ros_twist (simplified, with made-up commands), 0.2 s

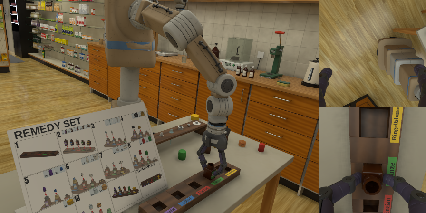R 214 -611 55, 1 0 -100, 50 -87 0, 27, tips 0 -23 145, 0 21 146. L 344 322 418, 0 0 -100, 0 -100 0, 126, tips 0 75 146, 0 -74 147. Base. Camera -167 -1325 547, 24 91 -33, 97 -23 6

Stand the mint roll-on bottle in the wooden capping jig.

right_twist: {linear: {x: 0.000, y: 0.000, z: 0.018}, angular: {x: 0.00, y: 0.00, z: 0.00}}
right_gripper: {position: 0.034}
right_thumb: {thumb_x: 0.000, thumb_y: -0.029, thumb_z: 0.001}
right_index: {index_x: 0.000, index_y: 0.028, index_z: 0.001}
left_twist: {linear: {x: 0.000, y: 0.000, z: 0.000}, angular: {x: 0.00, y: 0.00, z: 0.00}}
left_gripper: {position: 0.126}
left_thumb: {thumb_x: 0.000, thumb_y: 0.000, thumb_z: 0.000}
left_index: {index_x: 0.000, index_y: 0.000, index_z: 0.000}
cmd_vel: {linear: {x: 0.000, y: 0.000}, angular: {z: 0.00}}
